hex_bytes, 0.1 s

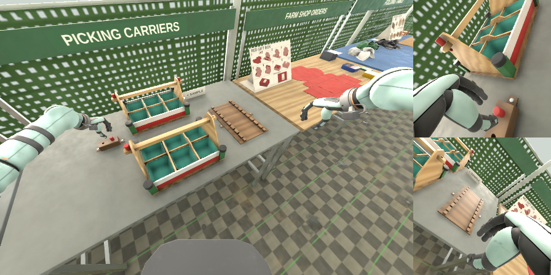R 357 334 365, 0 100 0, -34 0 94, 35, tips 13 16 104, 18 63 105, 4 63 106. L -474 495 464, 3 100 -2, 1 -2 -100, 30, tips 13 -18 105, 17 -60 105, 3 -61 106. Base. Head 0 42. Camera 578, 0 75 66, 100 0 0

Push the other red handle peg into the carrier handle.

8008008008008008009128008008008008008008008008008057FE7F9800800800A07800800800800800800800800800800800800800800
